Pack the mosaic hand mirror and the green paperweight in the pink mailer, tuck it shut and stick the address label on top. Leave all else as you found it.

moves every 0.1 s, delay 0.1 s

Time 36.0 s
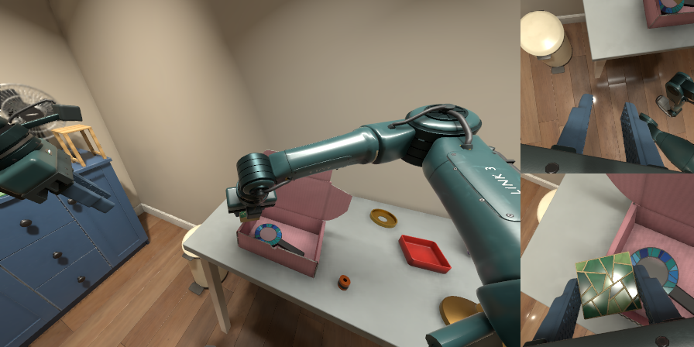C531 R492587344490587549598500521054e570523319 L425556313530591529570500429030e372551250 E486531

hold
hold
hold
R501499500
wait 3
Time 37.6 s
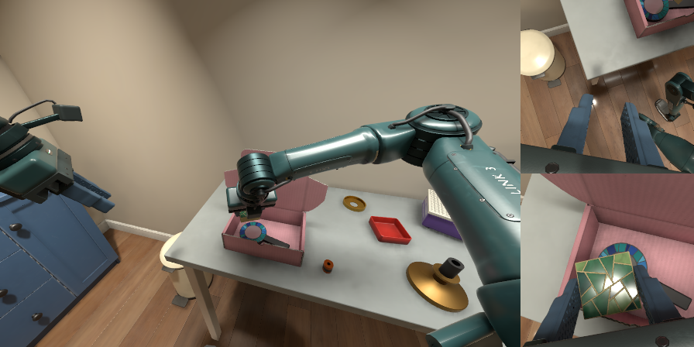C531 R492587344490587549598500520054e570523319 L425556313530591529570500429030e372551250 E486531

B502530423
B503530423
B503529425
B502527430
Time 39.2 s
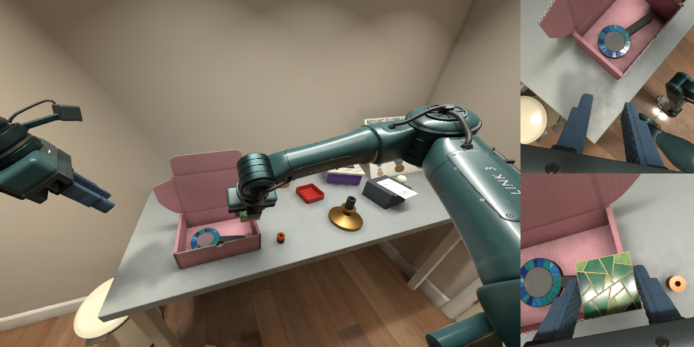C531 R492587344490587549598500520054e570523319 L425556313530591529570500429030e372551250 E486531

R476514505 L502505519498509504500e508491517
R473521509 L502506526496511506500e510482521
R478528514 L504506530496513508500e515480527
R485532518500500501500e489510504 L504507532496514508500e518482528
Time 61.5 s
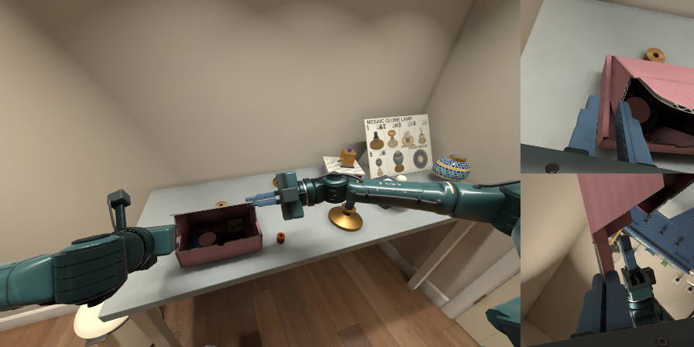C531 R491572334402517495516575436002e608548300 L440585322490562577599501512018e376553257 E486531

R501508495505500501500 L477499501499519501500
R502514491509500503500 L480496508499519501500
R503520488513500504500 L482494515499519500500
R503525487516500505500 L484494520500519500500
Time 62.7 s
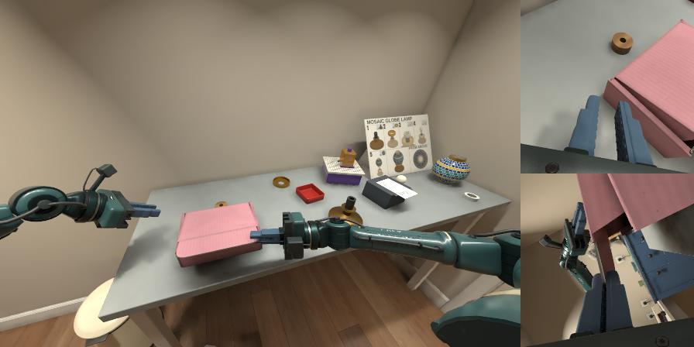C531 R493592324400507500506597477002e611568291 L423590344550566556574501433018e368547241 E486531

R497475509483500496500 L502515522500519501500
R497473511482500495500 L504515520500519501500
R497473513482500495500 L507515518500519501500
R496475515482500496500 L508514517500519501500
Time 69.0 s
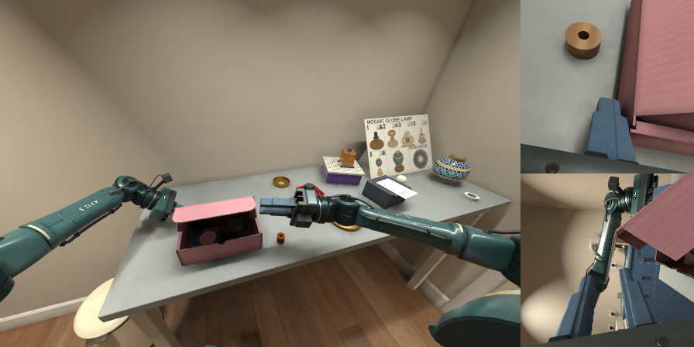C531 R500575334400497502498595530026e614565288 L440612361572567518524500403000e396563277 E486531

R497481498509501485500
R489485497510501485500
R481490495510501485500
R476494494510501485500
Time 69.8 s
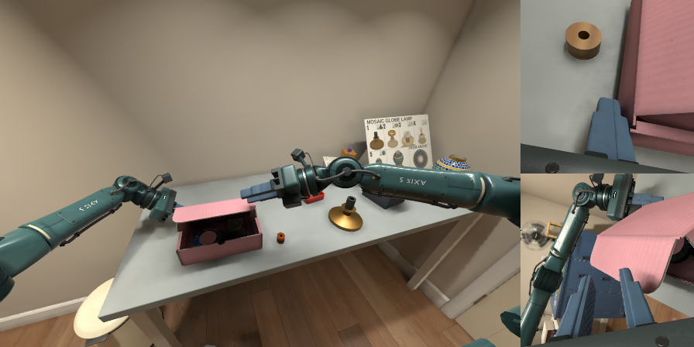C531 R489565331408538509537576553026e609542299 L440612361572567518524500403000e396563277 E486531

R475497494510502484500
R475497495511502485500
R474497495510502485500
R474497495510502485500
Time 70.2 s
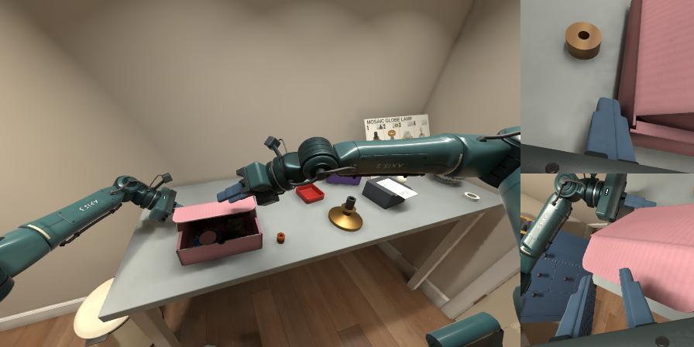C531 R478563328420556519554556563026e596527309 L440612361572567518524500403000e396563277 E486531

R474500495510502485500
R475503494510501485500
R475506495510501485500
R476509495510501485500
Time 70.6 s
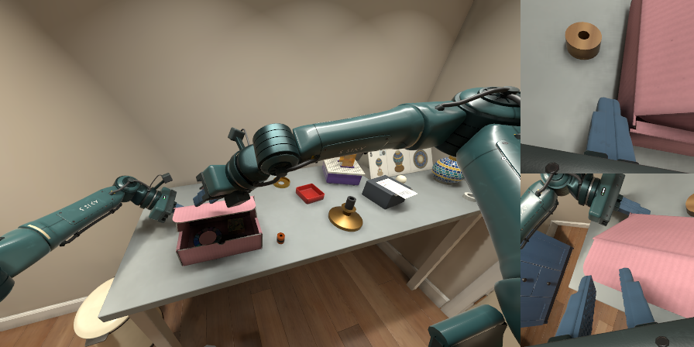C531 R466563326435569530566533568026e576516315 L440612361572567518524500403000e396563277 E486531

R477510495510501485500
R479509495509501486500
R484507496507501490500
R489505498504501494500
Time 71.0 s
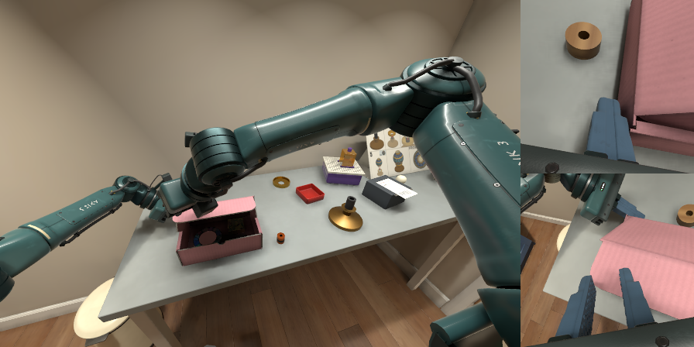C531 R456566324452577542572507570026e554508315 L440612361572567518524500403000e396563277 E486531

R495503499
R499501500501500499500
hold
hold
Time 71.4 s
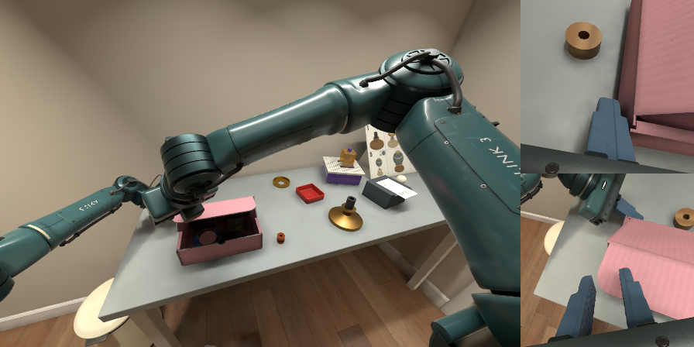C531 R453568324457578545572500569026e548507314 L440612361572567518524500403000e396563277 E486531

R499502501499500500474
R498504503
R497508503499500499500
R496511503e494503501
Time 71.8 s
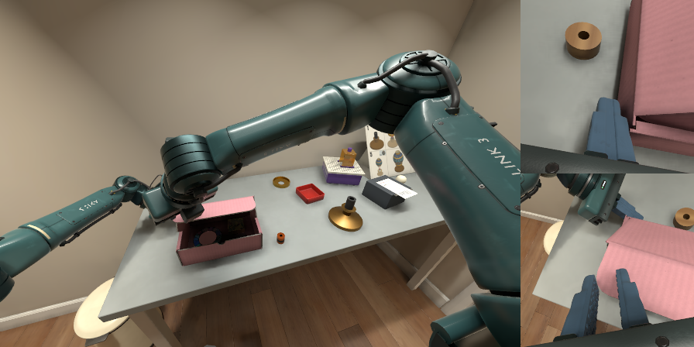C531 R453569324457578545572501569016e547507315 L440612361572567518524500403000e396563277 E486531

R498514500e495503501
R501517496
R502518493
R502518493
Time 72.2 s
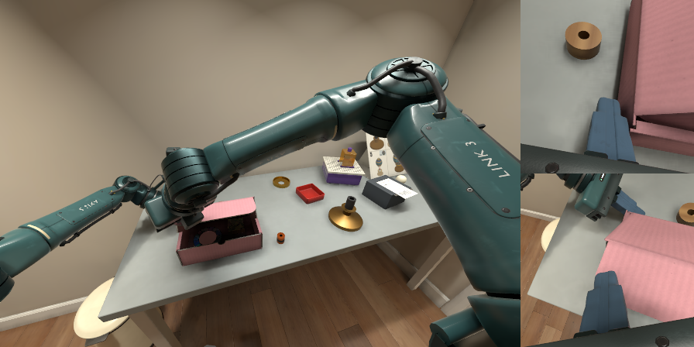C531 R452574324457579544572500569000e545509315 L440612361572567518524500403000e396563277 E486531

R502519494
R501519496
R500520499
R499520502
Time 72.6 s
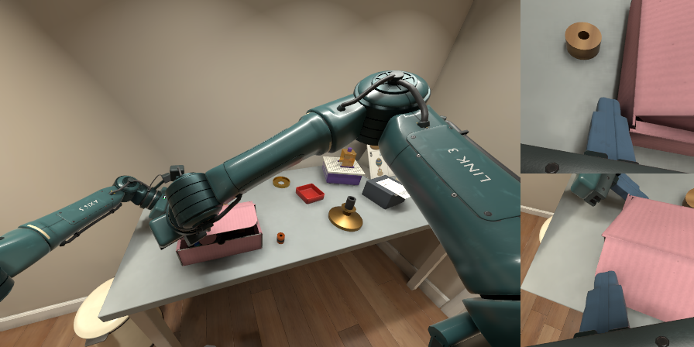C531 R453582322457579545572500569000e543513317 L440612361572567518524501403000e396563277 E486531

R499519506e496509503
R498517509
R497516511500500500500
R497516512
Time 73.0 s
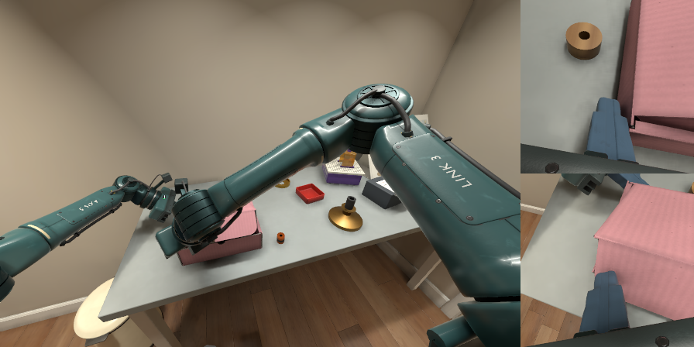C531 R453590323457579544572500569000e541517318 L440612361572567519525501403000e396563277 E486531

R498517508500500500500
R499517503
R500515500
R500512498
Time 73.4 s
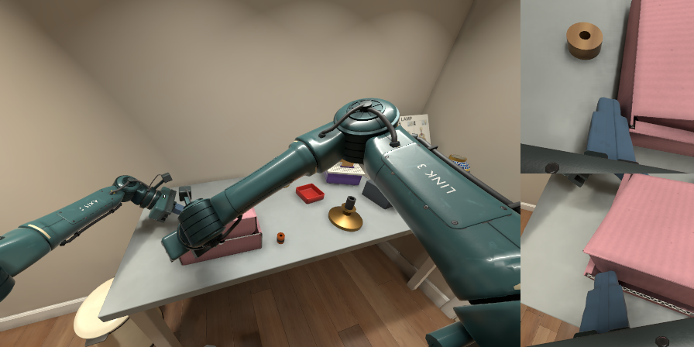C531 R452597325457579544572500570000e540522320 L440612361572567519525501403000e396562277 E486531

R501507496e497501500
R502501494
R503496490
R504491486
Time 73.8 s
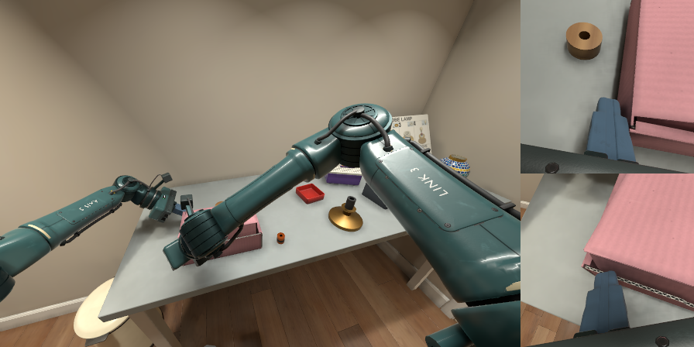C531 R453600323457579544572500569000e539524320 L440612361572567518524500403000e396563277 E486531

R503479489
R502469494
R501470497e506478493
R500477499
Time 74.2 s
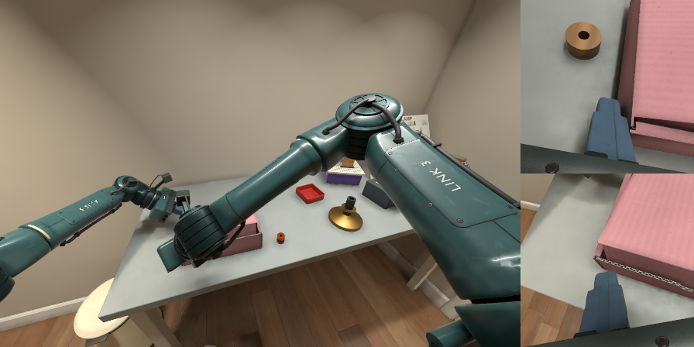C531 R454592319457579544572500569000e541519319 L440612361572567518524500403000e396563277 E486531

R499487500
hold
R500500500
hold
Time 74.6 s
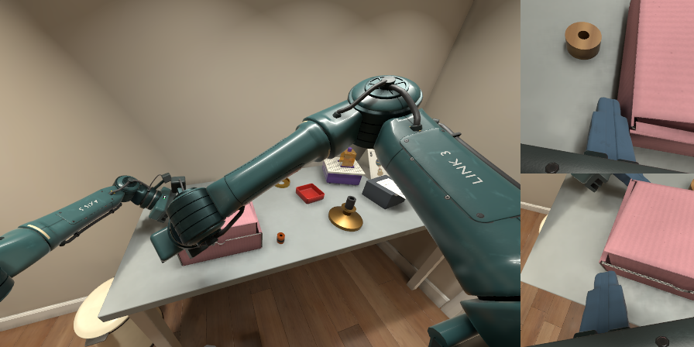C531 R454585318457579544572500569000e542514317 L440612361572567518524500403000e396562277 E486531

R501500501
R502500507
R504501515
R507501525
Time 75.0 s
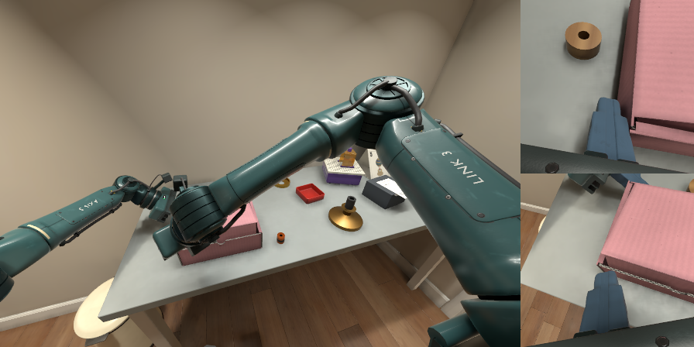C531 R454585320457579544572500569000e543514317 L440612361572567518524500403000e396562277 E486531

R510501531
R510502531
R509504527e512504502
R506509515e507504502
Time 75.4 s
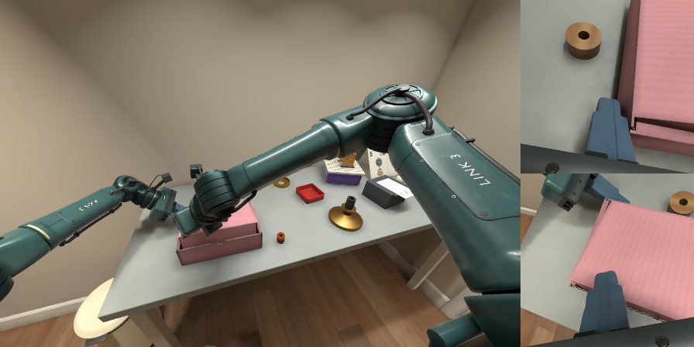C531 R458586333457579544572501569000e550516319 L440612361572567518524500403000e396562277 E486531

R504514504e500506502
R502517497
R501517495
R501518494
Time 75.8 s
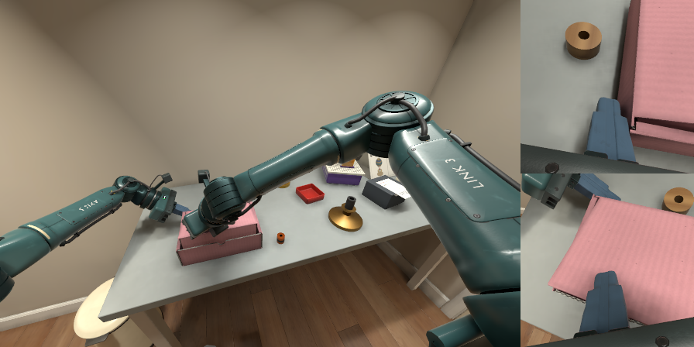C531 R460592335457579544572500569000e551519320 L440612361572567518524500403000e396563277 E486531

R501517496
R501515497
R501512498
R500510499
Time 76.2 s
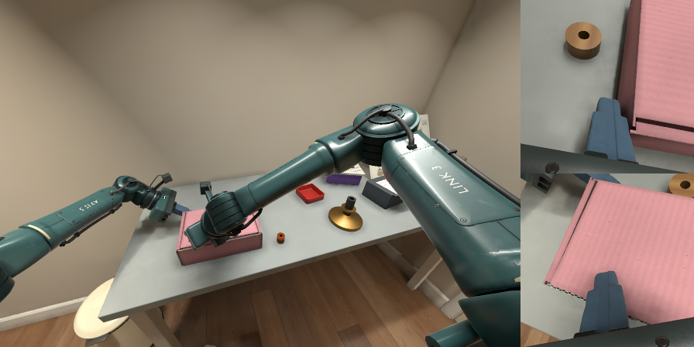C531 R460599333457579544572500569000e550524321 L440612361572567518524500403000e396563277 E486531

R500508500
R500506500
hold
hold
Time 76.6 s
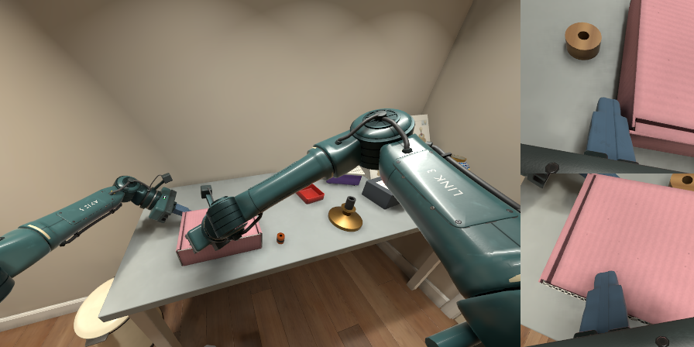C531 R460601333457578545572500569000e550526322 L440612361572567518524501403000e396563277 E486531

R500501499499500499534 L498499501
R501496500499500500500e501493498 L495496502
R505485501499502502500 L488487502
R511473504498503505500 L482479500
R520467507496505508500 L476471497500499500500
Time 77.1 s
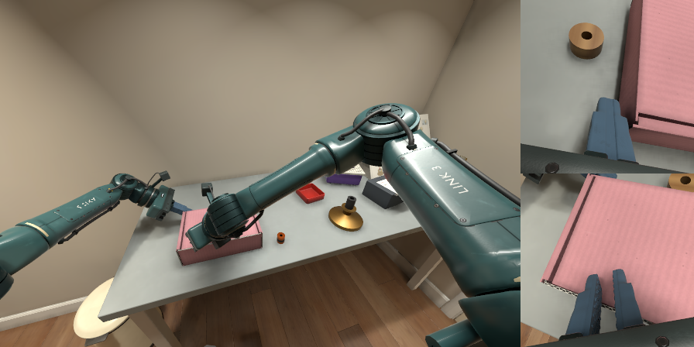C531 R461598333457579544573501569018e552523321 L438609361572567518524500403000e396561277 E486531

R527468511495507511500e547492493 L474466493499498500500
R533476516494509513500e553500491 L477465489498494501500
R537486521494509513500e555509488 L483466485498490502500
R539494525493509513500e555515485 L487471481497486503500
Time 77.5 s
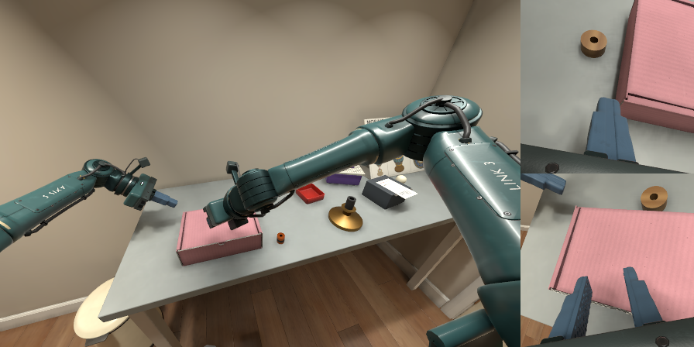C531 R473586338449574544578518560034e571521318 L427596359570568521529499404000e388555272 E486531

R540498527493509514500e553516481 L489476477496484503500
R541499528494509514500 L489483473496483503500
R541499529494509513500 L488491468496483503500
R541499529494509513500 L488495465497483502500e478488457
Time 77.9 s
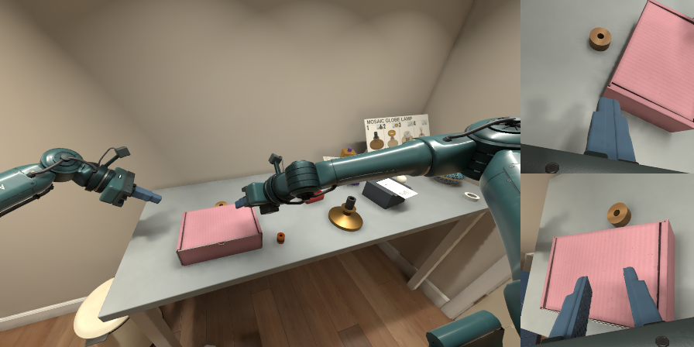C531 R490584348440567544579539547034e593527310 L422585349561573533550497414000e375548257 E486531

R542499529494509513500 L487498464496483502500e481489457
R542498530494509513500 L487498464496483503500e485491459
R542498530494509513500 L486499464496483503500
R542497530494509513500 L486498464496483503500
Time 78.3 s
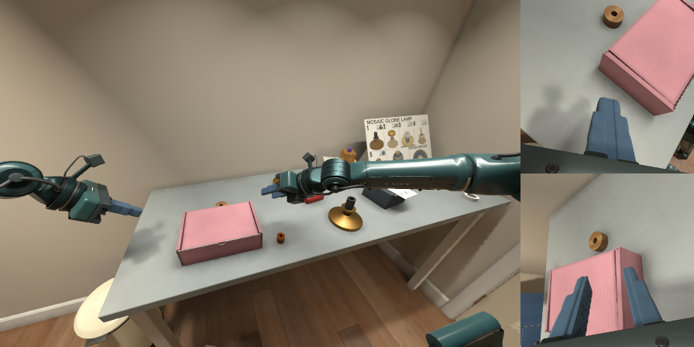C531 R509584361434559547575558532034e608533300 L416584334547577543571496430000e367544238 E486531

R542498531494509514500 L486499463496484503500
R542496532494509514500 L486499463496483503500
R542497531494509513500 L485499463496483503500
R541496530494509513500 L486498463496483503500
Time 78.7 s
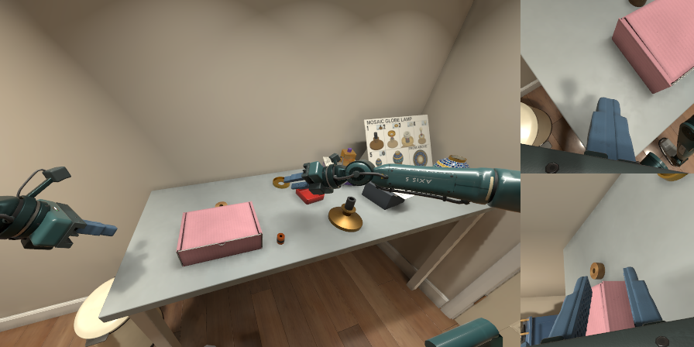C531 R527583374429549551564575517034e615539292 L410583318532581549587496450000e364542221 E486531

R541496530494509514500 L486498463495483503500
R542497531494509514500 L486498464496484502500
R542499530494509513500 L487499466496485502500
R542501528494509513500 L490500474497488502500
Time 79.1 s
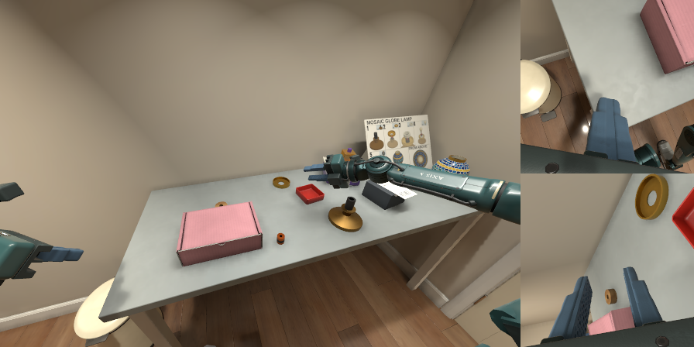C531 R545582386427539556549587502034e617546289 L404582302515585551596498474000e365542205 E486531

R543504527493509514500 L494500484498493502500
R542506526493508513500 L497500493498497501500
R539506523495508512500 L499500498499499500500
R530505517496506509500e494505506
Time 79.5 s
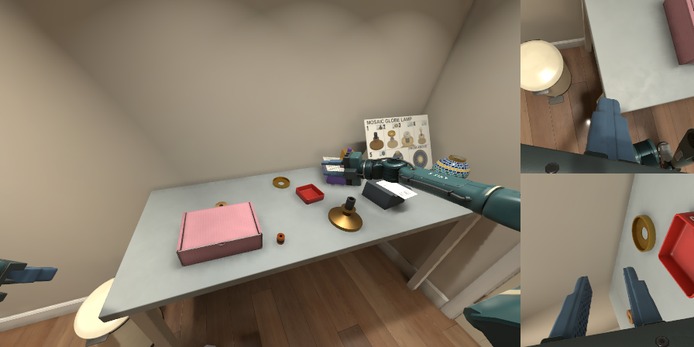C531 R564583398428531562530595488034e615551292 L401582294507587549599500486000e367543198 E486531

R520504511497504506500e495501506
R509501506
hold
hold
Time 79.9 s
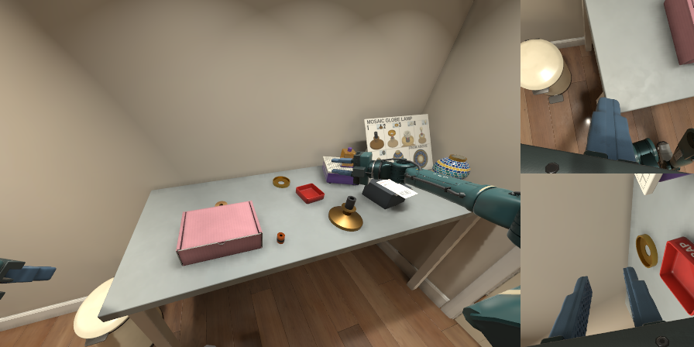C531 R573583403429526566519597482034e613552294 L401581294507587549599500486000e367543198 E486531

R500500499
B500500499
B501499491
B503498477
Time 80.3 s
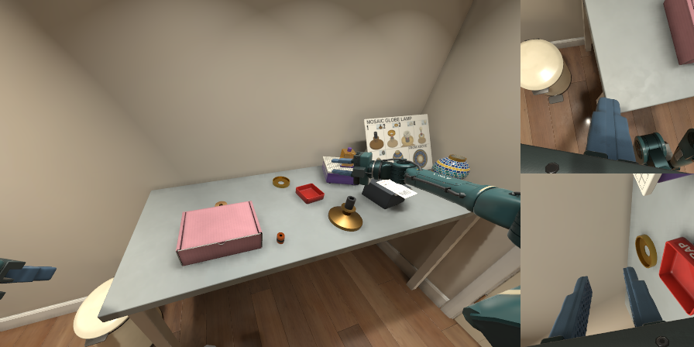C531 R573584403429526566519597482034e613552294 L401581294507587549599500486000e367543198 E486531

B505496460
B507495446
B508494437
B508494432
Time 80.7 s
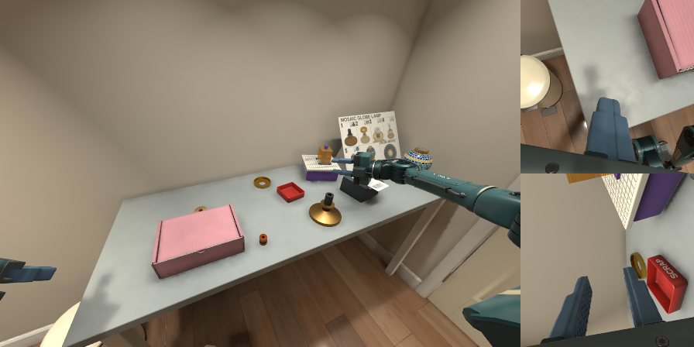C531 R573584403429526566519597482034e611552296 L401581294507587549599500486000e367543194 E486531

B508494432
R500500500 B508494436
B507495445
B505496458
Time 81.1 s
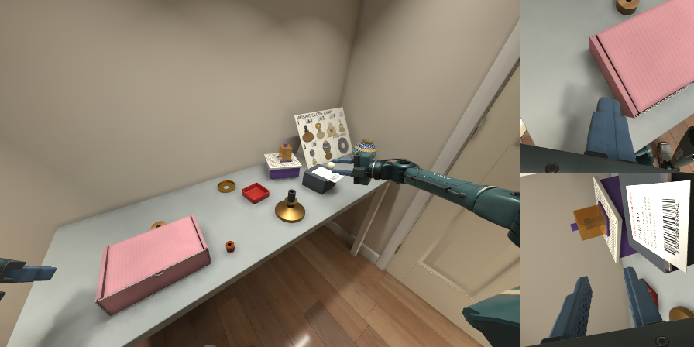C531 R573584403429526566519597482034e611552296 L401581294507587549599500486000e367543195 E486531

B503498474
B501499490
hold
hold
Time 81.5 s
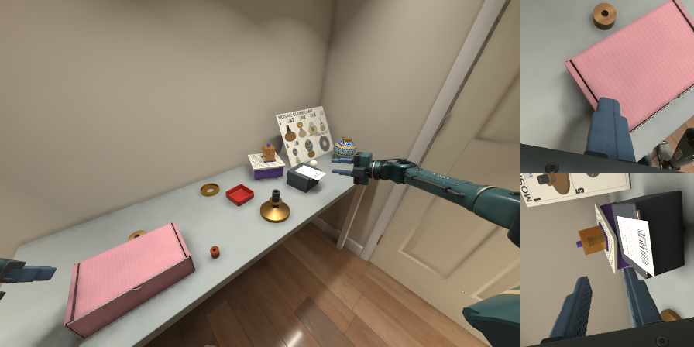C531 R573584403429526566519597482034e613552294 L401581294507587549599500486000e367543198 E486531

hold
hold
R500506500
R499512501
R498521502500501500500
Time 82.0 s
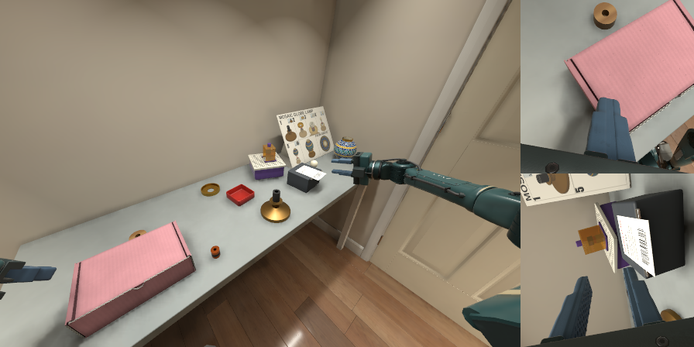C531 R573584403429526566519597482034e613552294 L401581294507587549599500486000e367543198 E486531

R497527502
R497528504500502501500
R494524506
R491515509
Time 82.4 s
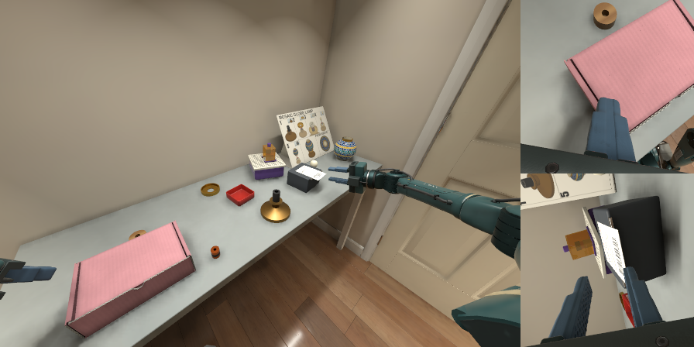C531 R572595404430526567519597482034e610558296 L401581294507587549599500486000e367543198 E486531

R488507511
R487503512
R487501512
R490501510
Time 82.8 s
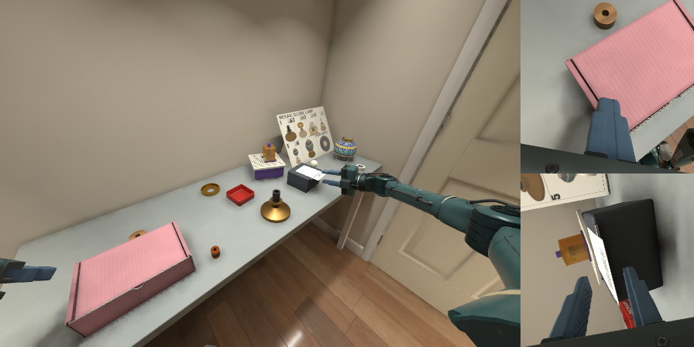C531 R568599408430525567518597482034e605561301 L401581294507587549599500486000e367543198 E486531

R493501507
hold
hold
R500499500
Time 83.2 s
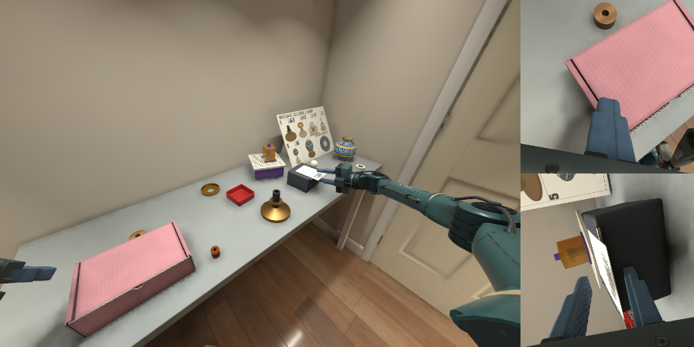C531 R564600412430526567518597482034e601562304 L401581294507587549599500486000e367543198 E486531

hold
hold
hold
R500500500500500500466
hold
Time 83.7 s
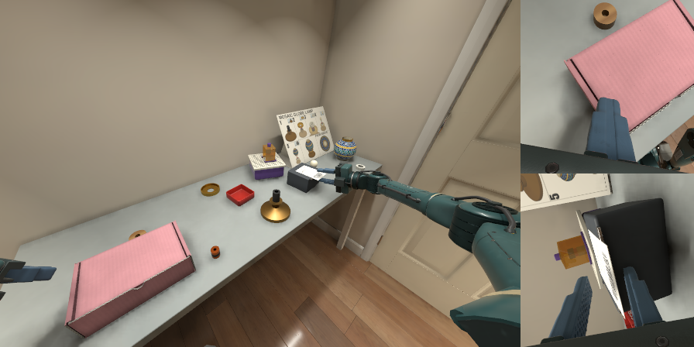C531 R564599412430526567518597482034e601562304 L401581294507587549599500486000e367543198 E486531

hold
hold
hold
hold
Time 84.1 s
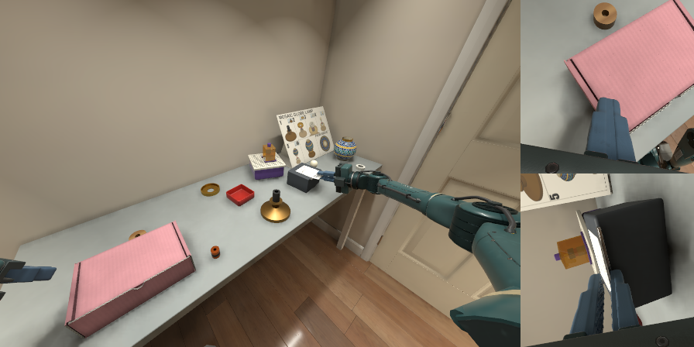C531 R564599412430526567518597482005e601562304 L401581294507587549599500486000e367543198 E486531

R500501500
hold
hold
hold
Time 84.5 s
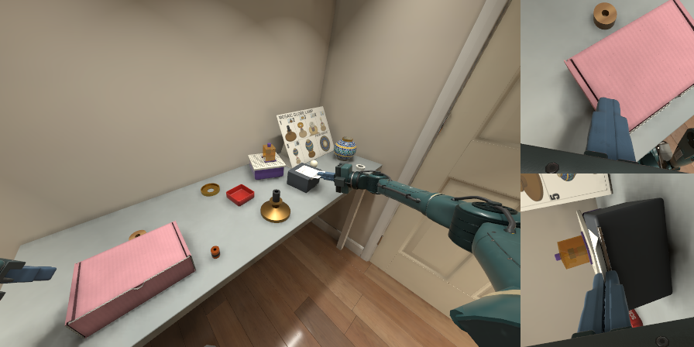C531 R564599412430525567518597482000e601562304 L401581294507587549599500486000e367543198 E486531

R500497500
R500492500
R501483499
R502476498
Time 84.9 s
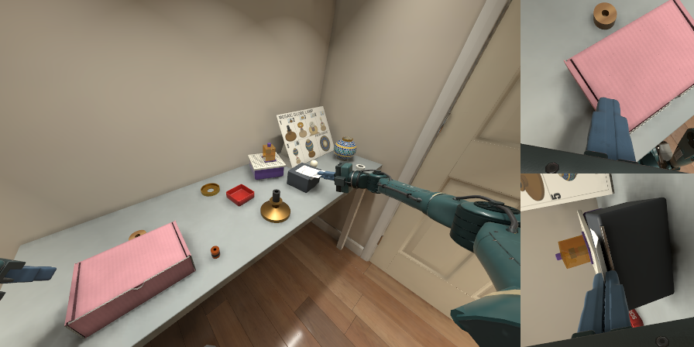C531 R564598412430526567518597482000e602561303 L401581294507587549599500486000e367543198 E486531

R503467496
R503462493500499500500
R497459490500496499500
R488459487500493499500
